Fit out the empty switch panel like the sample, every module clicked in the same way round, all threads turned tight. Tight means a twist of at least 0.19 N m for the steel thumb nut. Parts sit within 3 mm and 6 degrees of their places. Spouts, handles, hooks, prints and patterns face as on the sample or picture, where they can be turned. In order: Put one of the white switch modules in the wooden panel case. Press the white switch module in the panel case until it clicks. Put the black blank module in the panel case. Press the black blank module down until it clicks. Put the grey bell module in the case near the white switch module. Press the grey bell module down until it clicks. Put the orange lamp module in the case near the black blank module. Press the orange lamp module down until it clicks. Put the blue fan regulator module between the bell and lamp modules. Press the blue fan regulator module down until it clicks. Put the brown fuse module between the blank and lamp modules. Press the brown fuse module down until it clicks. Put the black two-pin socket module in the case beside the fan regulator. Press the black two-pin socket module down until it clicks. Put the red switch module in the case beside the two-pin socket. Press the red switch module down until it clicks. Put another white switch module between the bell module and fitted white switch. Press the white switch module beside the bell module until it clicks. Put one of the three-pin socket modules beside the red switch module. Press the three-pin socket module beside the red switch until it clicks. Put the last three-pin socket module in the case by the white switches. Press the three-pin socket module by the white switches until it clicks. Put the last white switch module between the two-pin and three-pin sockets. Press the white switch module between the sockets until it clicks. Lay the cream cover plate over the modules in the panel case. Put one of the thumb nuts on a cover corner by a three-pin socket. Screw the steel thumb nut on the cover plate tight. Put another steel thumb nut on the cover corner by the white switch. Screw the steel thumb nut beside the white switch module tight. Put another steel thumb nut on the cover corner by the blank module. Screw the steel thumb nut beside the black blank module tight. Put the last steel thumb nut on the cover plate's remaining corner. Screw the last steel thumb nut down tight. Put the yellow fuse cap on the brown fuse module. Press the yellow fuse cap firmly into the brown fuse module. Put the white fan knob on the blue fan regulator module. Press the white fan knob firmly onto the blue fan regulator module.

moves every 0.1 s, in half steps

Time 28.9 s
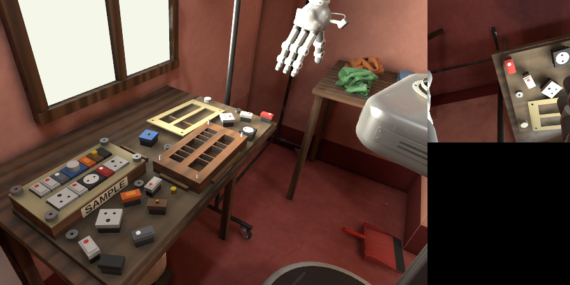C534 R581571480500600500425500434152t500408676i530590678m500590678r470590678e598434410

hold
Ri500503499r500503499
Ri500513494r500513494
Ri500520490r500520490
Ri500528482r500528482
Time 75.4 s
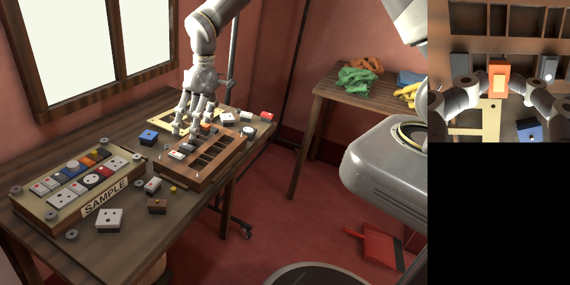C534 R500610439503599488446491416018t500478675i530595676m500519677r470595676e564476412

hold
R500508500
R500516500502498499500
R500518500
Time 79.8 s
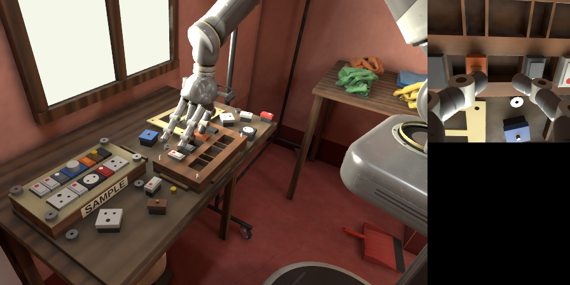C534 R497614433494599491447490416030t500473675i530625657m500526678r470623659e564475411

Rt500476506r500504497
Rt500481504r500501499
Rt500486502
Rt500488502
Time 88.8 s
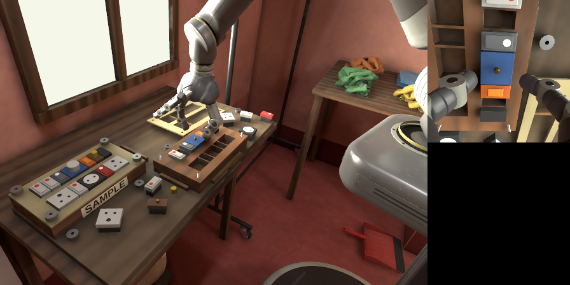C534 R495610431495600502415495552047t500463675i530622659m500534678r470624657e556471389

R500502500499502498500m500489500
R498502501499500496500t500511500m500489500
R498502501499500496500t500511500m500489500
R496502501497502497500t500501500m500497499
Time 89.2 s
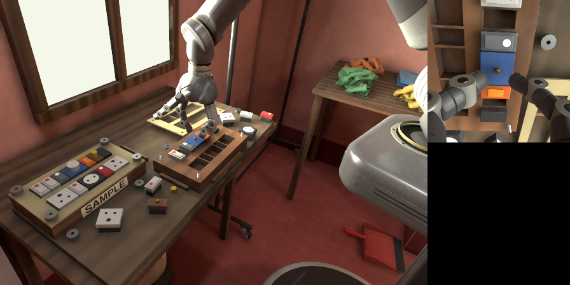C534 R495610431497600501415497552024t500475675i530623659m500522678r470625657e554472389

R497504503496502495500t500507498i500499501m500488496r500495504
R497504503498500494500t500504500i500502498m500497500r500500499
R498504501499500496500t500503501r500501499
R500502500499500498500t500502501
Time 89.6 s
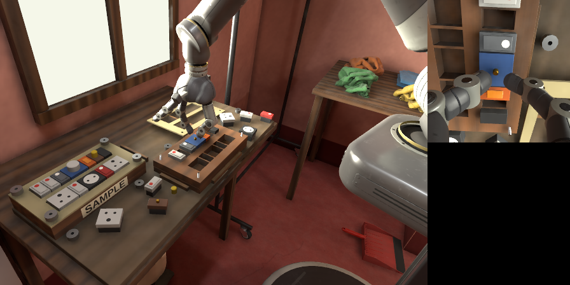C534 R494611432501600499415501553014t500479675i530622659m500516677r470624657e552474389

R500502500499502498500t500503499i500502498m500494498r500500501
R498506501t500511496i500498501m500482493r500494505
R498512501t500503499i500502498m500496499r500499501
R500518500t500499502i500505496m500506503r500501499
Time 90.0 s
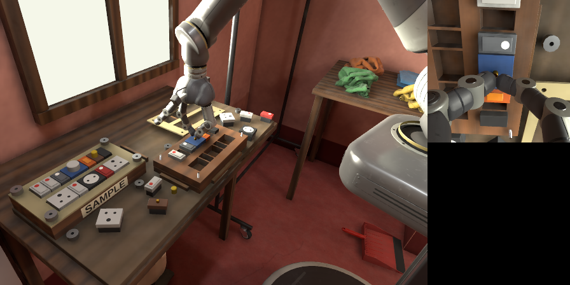C534 R494613432501600499416502554000t500485674i530618662m500507675r470622659e551476390

R500522500t500496502i500505496
R500524500i500505496r500502498
R500530500t500497501i500502498m500505501
R502536499m500505502
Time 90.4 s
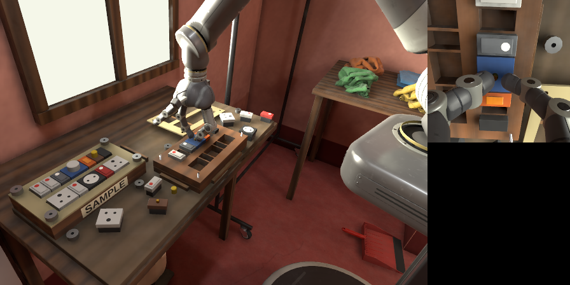C534 R494615432501600499416502554007t500483674i530623659m500513676r470624657e550477391

R502538499t500497502i500502498m500506502
Rt500496502i500502498m500504502
Rt500501501i500501499m500497500r500497503
Rt500501500i500499501m500495499r500494505
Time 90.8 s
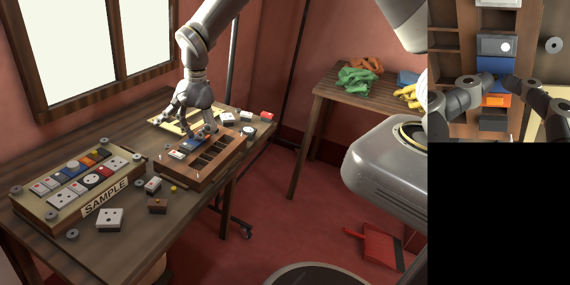C534 R494615432502600499416502554008t500482673i530622660m500513676r470624658e549477391

Rt500502500i500497502m500494499r500493506
R502534499t500501501i500498501m500496500r500494505
R500524500t500495502i500500499m500505501r500499501
R499508498t500485503i500504497m500519503r500504497
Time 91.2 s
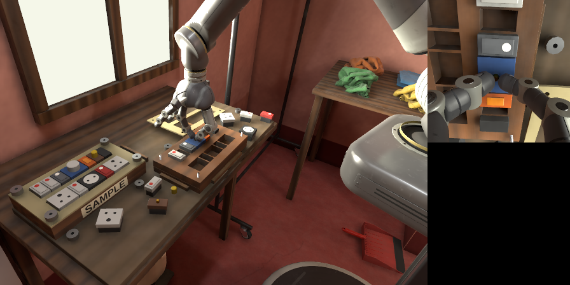C534 R494616432502600498416503554003t500483673i530619662m500509675r470618663e549478391

R499488496501504502500t500478503i500506495m500527503r500507494
R498468488501512502500t500477503m500527503
R493462475501530502500m500518501
R487472459501550502500t500493500i500503497m500507500
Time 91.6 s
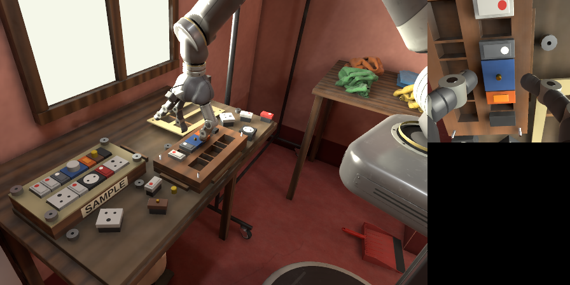C534 R493610428501600499426502567054t500461676i530621660m500538678r470624657e552474387

R481488441501570502500t500498500m500501500e492494439
R479496429501584502500e486500429
R479500422500590500500e485504424
R476500422502594499500
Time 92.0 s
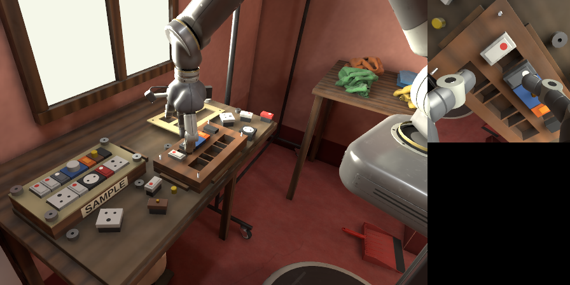C534 R489609414500600499472501596055t500460676i530622659m500538678r470624657e550474372

R476502422502596499500
R476500422503594500500
R479500422503594500500
R477500421502596499500
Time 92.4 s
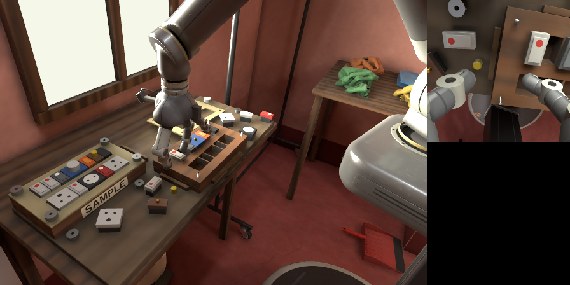C534 R483608395500600501552499585055t500460676i530622659m500538678r470624657e548477354

R474502420502596499500
R473502419502596499500
R476504422500594497500
R479512432500584497500
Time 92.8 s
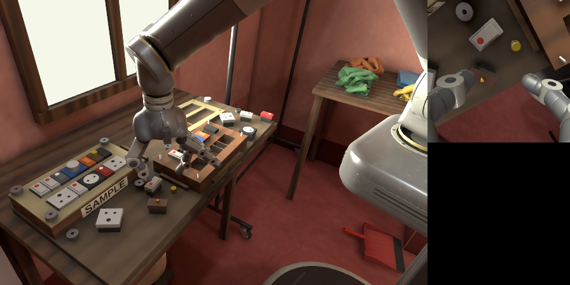C534 R479609379503600501593497537055t500460676i530622659m500538678r470624657e547484336

R482520445500568500500
R487522462500546500500
R494516477500528500500
R498508491500512500500
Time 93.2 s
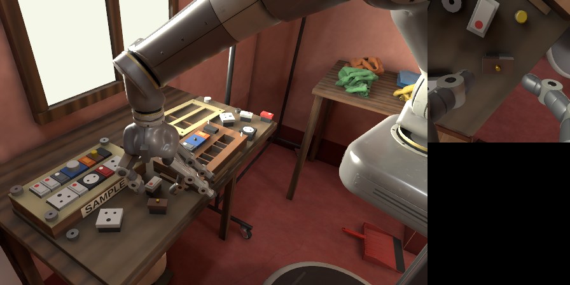C534 R476613370503600500600497499055t500460676i530622659m500538678r470624657e545491327

hold
hold
R500508503
R501514502
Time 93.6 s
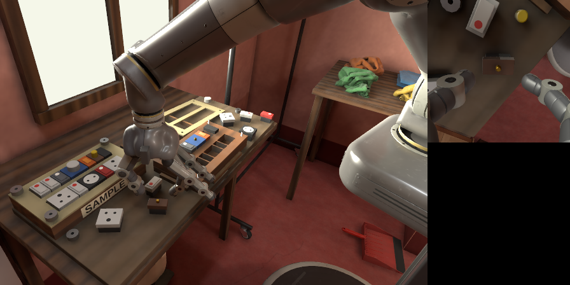C534 R476614370503600500600497498055t500460676i530622659m500538678r470624657e545492327

R501524502
R501530502
R500532500e487522497
R500532500e489520496
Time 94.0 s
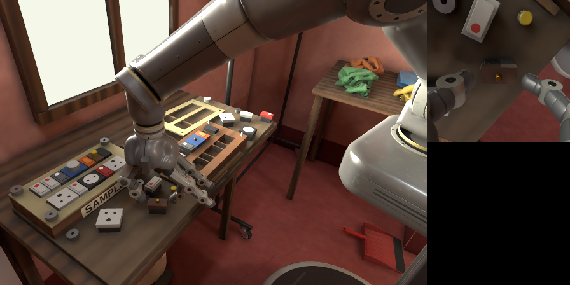C534 R476621370504600500600496498055t500460676i530622659m500538678r470624657e543495327

R500524500e490514498
R500516500498500501500e493508501
R501508502
hold
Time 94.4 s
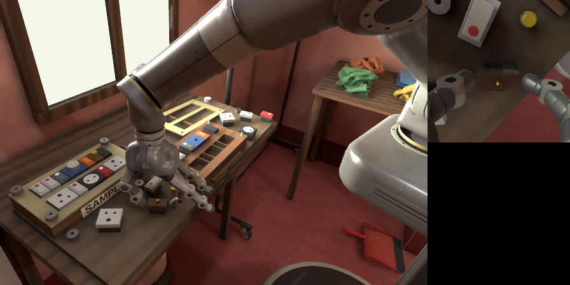C534 R476624370503600499600497498055t500460676i530622659m500538678r470624657e541498327

hold
R500500500
Rt500504500i500502498m500496500
Rm500495500
Rt500504500
Rt500504500i500503497m500495500
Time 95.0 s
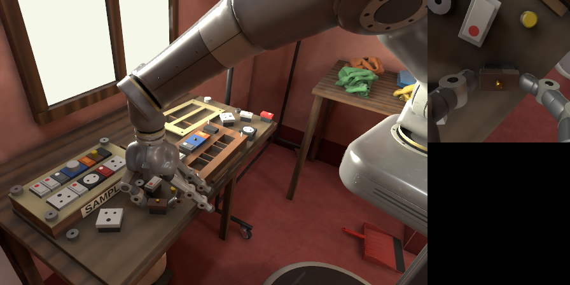C534 R476624370503600499600497498048t500463676i530621660m500534678r470624657e541498327

Rt500504500m500496500
Rt500501500m500498500
Rt500508498i500501499m500488497r500496503
Rt500515496i500498502m500477493r500493506
R501496502t500519494i500494505m500471489r500493506
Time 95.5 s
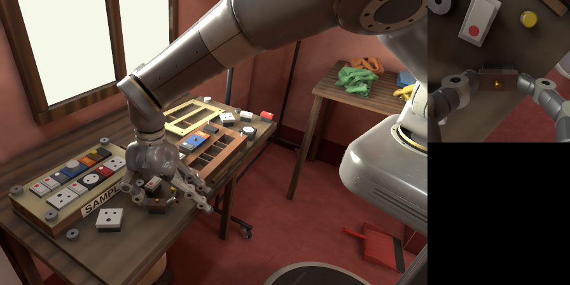C534 R476624370503600499600497498041t500466675i530619662m500530678r470621660e541498327

R502480506i500493506m500473490r500492506
R506460513500502500500t500520494i500492506m500472490r500492506
R514438537500508500500i500493505r500492506
R525424562500514500500i500495504r500492505
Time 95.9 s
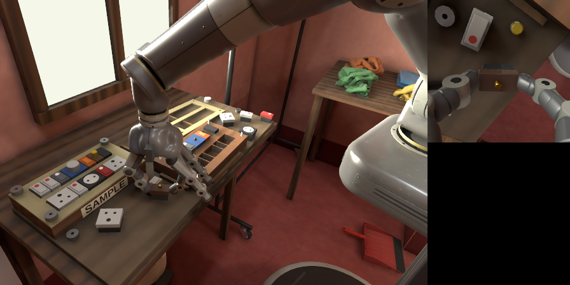C534 R477616374503600499600497496040t500467675i530611668m500530677r470612667e544492328

R534430590499518498500i500496503r500492505
R541448605499522498500i500498501r500492505
R545474620502526499500r500492505
R549492628502528499500r500492504
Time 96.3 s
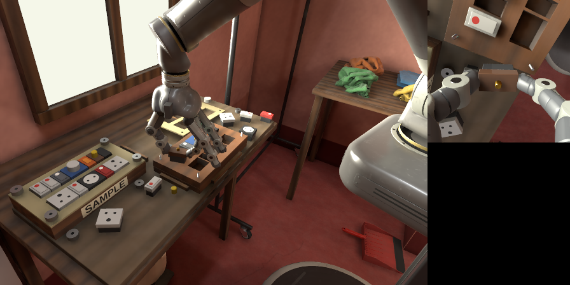C534 R487604400503600499597497477040t500467675i530607671m500530677r470602673e545485338

R550500632500528500500i500497501r500495502
R550502632500528500500i500495503r500497501
R549502628502526499500i500494503r500497501
R546504617502524499500i500494503r500497501
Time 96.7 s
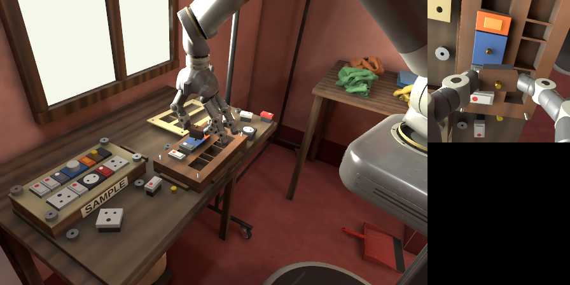C534 R498605428503600498590497457040t500467675i530602673m500530677r470596675e539486354

R539512600500520500500
R531518583500518500500i500496502
R521522555502512499500i500496502
R511520530503506500500
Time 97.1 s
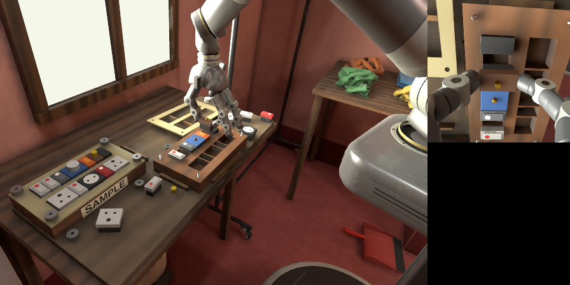C534 R503608443503600497585496448040t500467675i530598675m500530677r470595676e535491366

R504510512501502502500
hold
R500500500
hold
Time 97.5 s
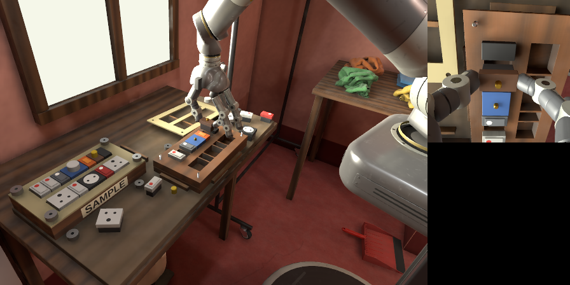C534 R504610445503600498585497447040t500467675i530596676m500530677r470595676e534491367

hold
R499504498
R500508497
R500512497500500497500
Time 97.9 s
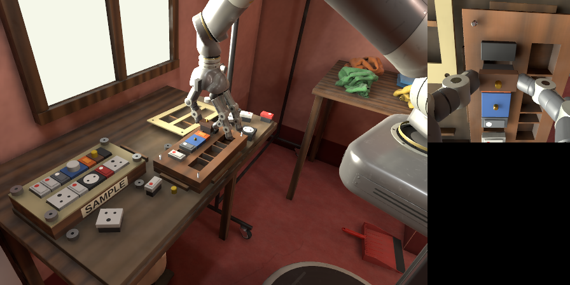C534 R504611445503600498585496447040t500467675i530596676m500530677r470595676e534492367

R499516498
R499520498
R500522500
R501520502
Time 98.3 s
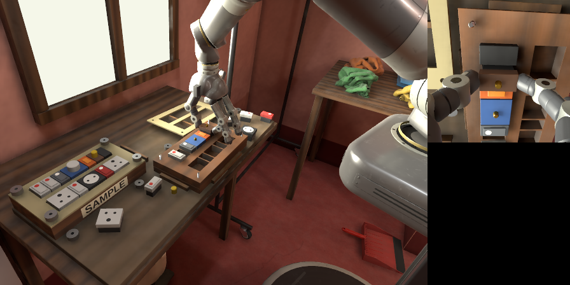C534 R504615445504600498585495447040t500467675i530596676m500530677r470595676e532495367

R501518502
R500514500
R502514499
hold
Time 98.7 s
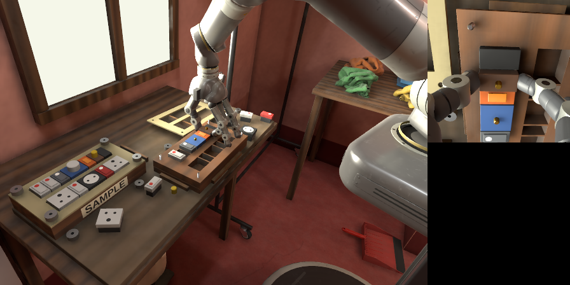C534 R504617445504600498585496447040t500467675i530596676m500530677r470595676e531496368

hold
hold
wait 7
R500504500t500516496i500499500m500475492
R500502500500498500500t500507499m500489498
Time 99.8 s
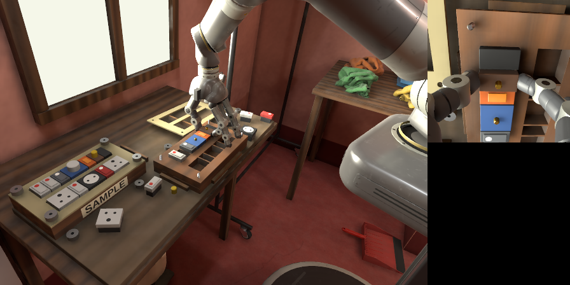C534 R504618445503600498585496447040t500467675i530596676m500530677r470595676e532496368

Rt500499500i500501500m500501500
R500502500500498500500t500498500i500501500m500502500
R500496500t500497500m500503500
R500488500t500497500
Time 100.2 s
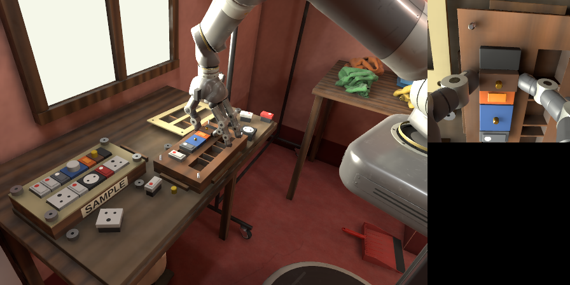C534 R504617445503600498585496448044t500465675i530596676m500533678r470595676e532495368

R500476500500502500500
R500470500t500499500i500502499m500501500r500502499
R500472500t500499500i500515492m500502500r500515492
R501480502i500517490r500520489
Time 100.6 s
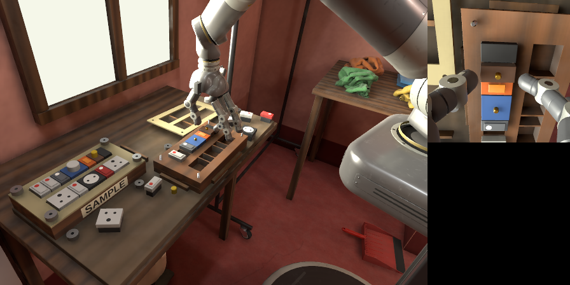C534 R504612445503600498585496447048t500463675i530600675m500534678r470598675e534492367

R500490500i500515490r500517490
Ri500507495m500501500r500515490
Ri500515488r500512491
Rt500499500
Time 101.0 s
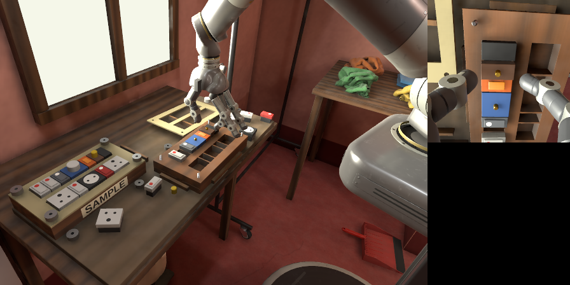C534 R504610445503600498585496447050t500463675i530614666m500536678r470620661e534492367

R500500500500502500500t500503500m500496500r500505496
Rt500511500m500488500
Ri500501499
R503502500501500502500t500511500m500488500
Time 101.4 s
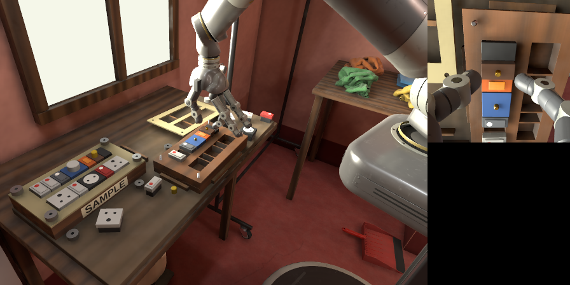C534 R504610445503600498584496447034t500470675i530625657m500527678r470623658e534492367

R504504499503500503500t500511500m500490500
R503504497501500504500t500504500m500495500
R502504499501500504500t500504500m500496500
R503504500503500503500t500499501m500499500
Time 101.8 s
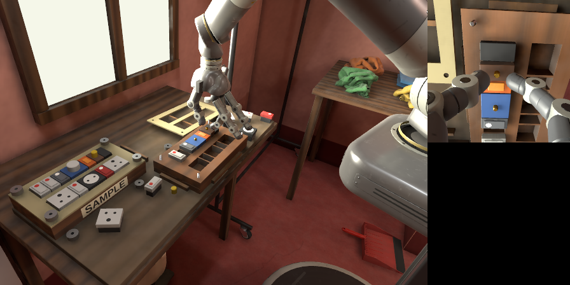C534 R504611444500600499585499447018t500477675i530625657m500519678r470623658e535491366

R503502497503500503500t500504499i500498501m500492497r500500499
R503502497503500503500t500502500i500500499m500499500r500502498
Rt500505498i500499501m500493497r500501499
R500506500t500511496i500496504m500485494r500499500
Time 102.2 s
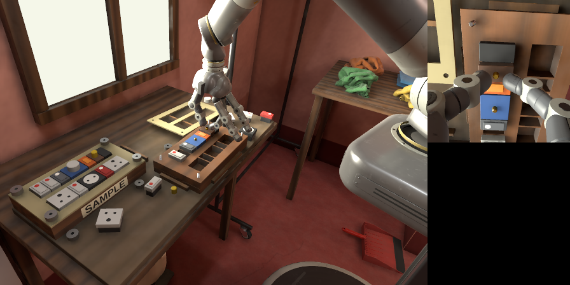C534 R505612444499600501585502447012t500480675i530624657m500515677r470621660e535490365

R500510500t500501500i500501500m500499500r500503497
R500518500t500506499i500496503m500493498r500501499
R500522500t500496503i500503497m500511505r500507494
R502528499
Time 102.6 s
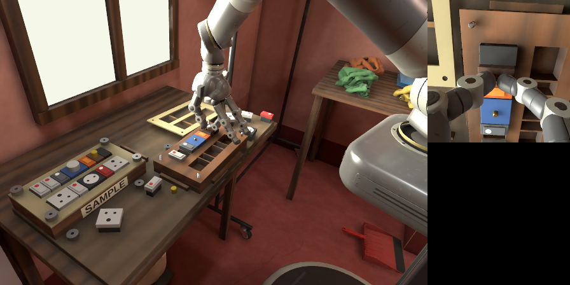C534 R504614444498600501585502447000t500485674i530621660m500508674r470619662e534491366

R503534497t500495503m500511504r500505496
R502534499t500494503m500511504r500503497e488522502
R502536499t500492504m500510504r500501499e486524501
R503536497t500491505m500511505
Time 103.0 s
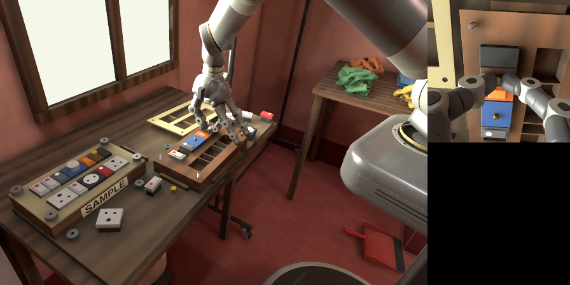C534 R504615444497600502585504447003t500486673i530624657m500512675r470624657e534493366

Rt500489505m500512505
Rt500488506m500513506
Rt500487506m500514506
R503534497t500480506m500520506
R503526497t500469505m500532505
R503516497t500456503m500545503
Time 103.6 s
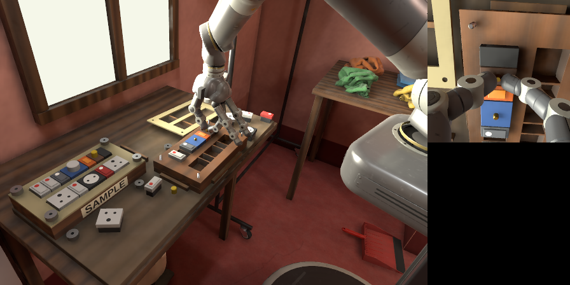C534 R505615444497600502585503447007t500484673i530624657m500514675r470625657e534492365

R502498499t500451502m500549502
R504480499t500470500m500545501
R515462506t500500499m500505500
R530464512499498498500t500513499m500485500
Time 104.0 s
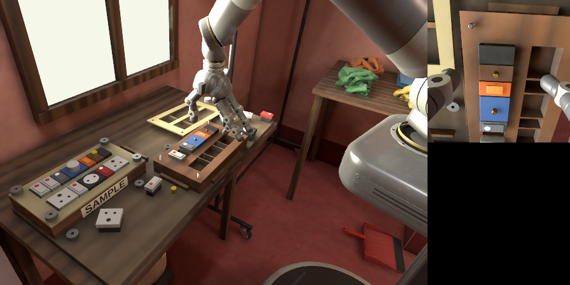C534 R505612444498600501585502447096t500442676i530624657m500561678r470625657e535490365

R549480522499496498500t500515499m500479500
R569492532497496497500
R586500536497494497500t500505500m500493500
R591506540497494497500m500497500
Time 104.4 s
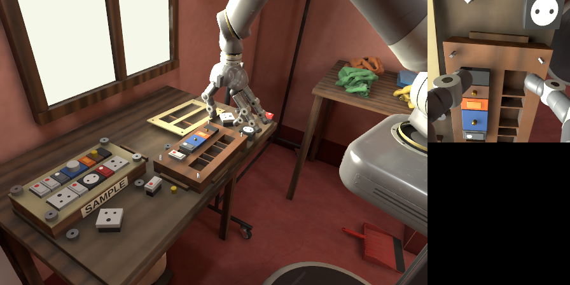C534 R518609450500600500586500449062t500457676i530625657m500542678r470625657e539485371

R589514537497494497500
R579520534497494497500
R560520526499496496500
R538516516
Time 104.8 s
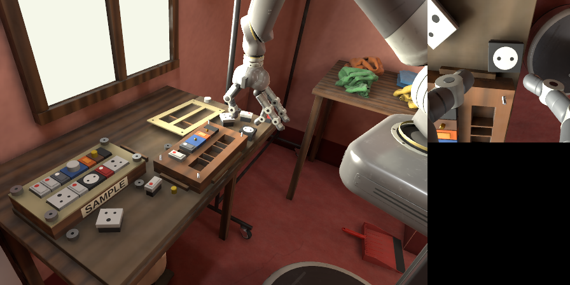C534 R537612458502600498589497454059t500458676i530625657m500540678r470625657e541483381

R518510506
R507504502
hold
hold
hold
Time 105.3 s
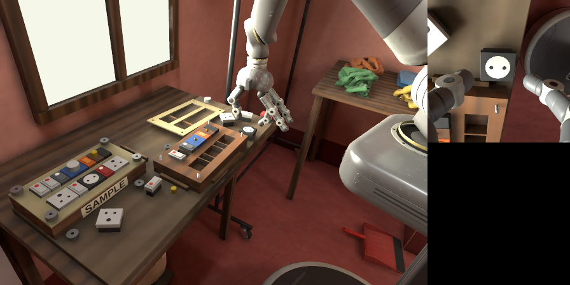C534 R540614459503600498589497454058t500458676i530625657m500540678r470625657e541484382

R500508500
R500514500
R499522498
R499528498
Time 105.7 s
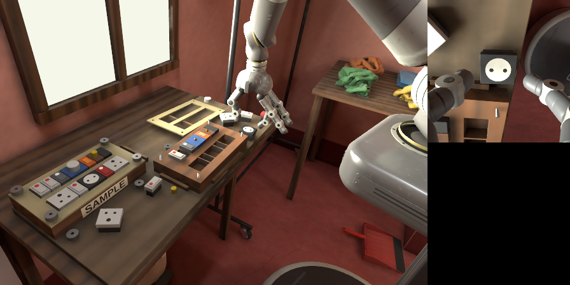C534 R540616459503600498588497454058t500458676i530625657m500540678r470625657e540485383

R500532500
R500532500500498500500
R500526500
R500518500
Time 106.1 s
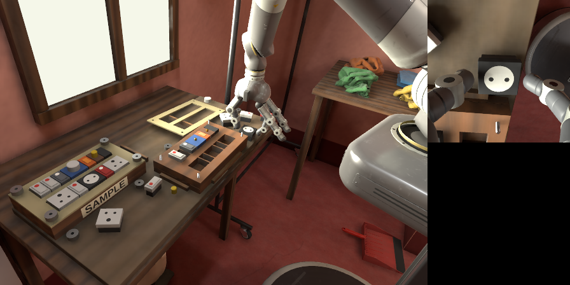C534 R539623459503600498589496454058t500458676i530625657m500540678r470625657e538489385

hold
hold
hold
hold
Rt500504500m500496500
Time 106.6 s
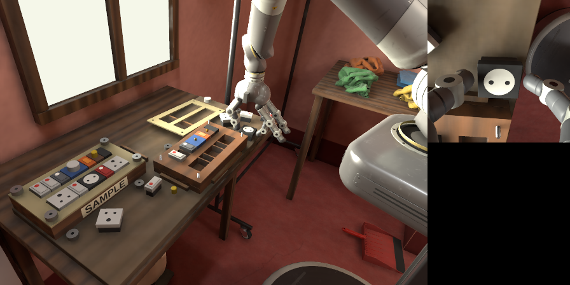C534 R539624459503600498589497454058t500458676i530625657m500540678r470625657e538490386

Rt500505500m500495500
Rt500505500m500495500
Rt500505500m500495500
Rt500503499m500496499
Rt500509498i500496504m500486497r500497503
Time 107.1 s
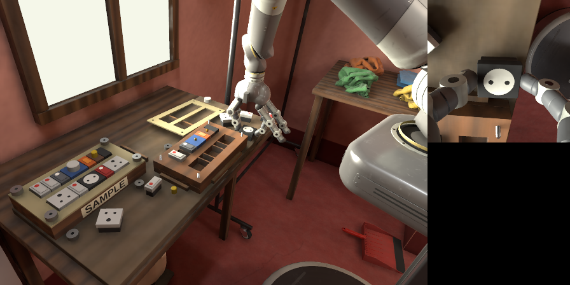C534 R539624459503600498589497454048t500463676i530625657m500535678r470625657e538490386

Rt500515496i500493506m500476493r500493506
Rt500519494m500470490r500493506
R500498500i500492506m500472490r500492506
R500484500t500520494i500492506m500472490r500492506
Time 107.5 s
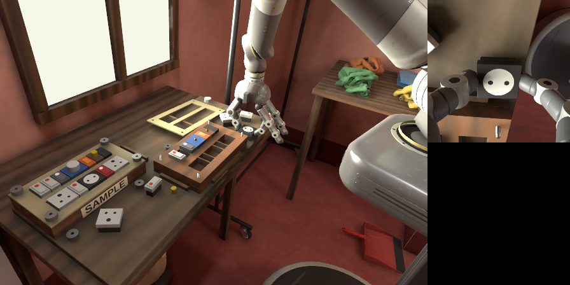C534 R539624459503600498589497454044t500465675i530617663m500532678r470618663e538490386

R499468498500498500500t500519495i500492506m500472491r500492506
R492448486502486499500i500492505r500492505
R480434472502470499500t500518495i500492505r500492505
R464432455502450499500i500492505m500473491r500492505
